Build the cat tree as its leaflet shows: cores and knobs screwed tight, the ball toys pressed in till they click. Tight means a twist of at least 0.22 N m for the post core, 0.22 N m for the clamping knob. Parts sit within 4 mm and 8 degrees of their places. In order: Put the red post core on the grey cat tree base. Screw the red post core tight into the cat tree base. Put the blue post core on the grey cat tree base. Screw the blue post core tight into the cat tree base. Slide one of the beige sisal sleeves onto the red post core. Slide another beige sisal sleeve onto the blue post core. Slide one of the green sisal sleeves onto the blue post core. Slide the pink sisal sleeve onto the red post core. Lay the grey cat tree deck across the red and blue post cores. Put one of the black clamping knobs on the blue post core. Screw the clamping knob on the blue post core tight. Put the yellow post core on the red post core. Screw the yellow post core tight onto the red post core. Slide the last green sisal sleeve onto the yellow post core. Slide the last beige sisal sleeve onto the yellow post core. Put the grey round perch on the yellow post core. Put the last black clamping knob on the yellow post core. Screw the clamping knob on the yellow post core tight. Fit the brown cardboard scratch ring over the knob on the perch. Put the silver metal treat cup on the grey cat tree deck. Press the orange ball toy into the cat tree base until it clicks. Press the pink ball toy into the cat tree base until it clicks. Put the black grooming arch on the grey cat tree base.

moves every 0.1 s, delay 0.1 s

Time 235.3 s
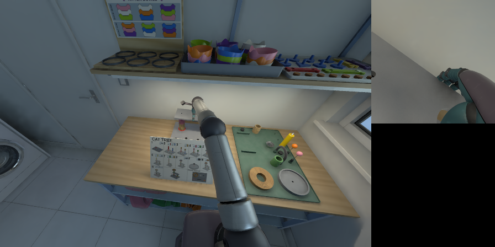C544 R517667447496600502515499599096t515476617i521616618m504616620r487616617l472607601e526591333

hold
hold
R501501499
R501505499
R501509499
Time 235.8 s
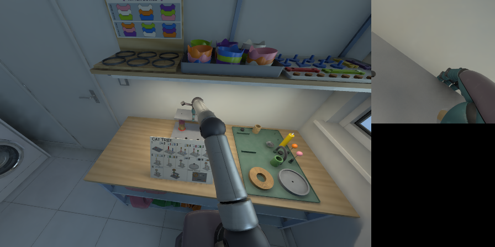C544 R517668447496600502515499599096t515476617i521616618m504616620r487616617l472607601e526591333

R501510499t502520507i500485505m501491502r501494502
R501507498t498506503i500495502m500497501r500498501
R501504498t497499499i500501499m500501499r500501499l500501499
Rt500498498i500503498m500504498r500504498l500503498
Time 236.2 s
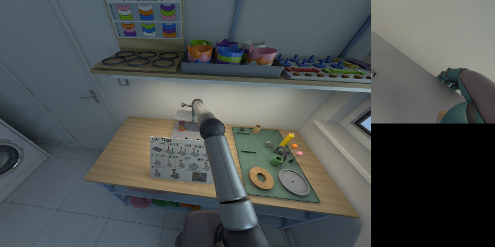C544 R517671447496600502515499599096t515474616i521617618m504616620r488616616l472607601e526593334

Rt500496497i500505496m500505496r500504497l500504497
Rt500493494i500509492m500509492r500507494l499513489
Rt499495495i500507494m500506494r500507494
Rt500498497i500503497m500504497
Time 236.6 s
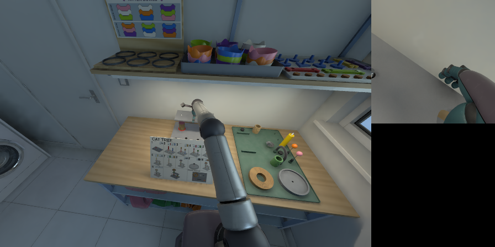C544 R517671447496600502515498599096t515468612i521624612m504624614r488622612l472614595e526593334

Rt500501500l499504496
Ri500499501l499503496
hold
Rm500499500
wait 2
R501489499
R501479499
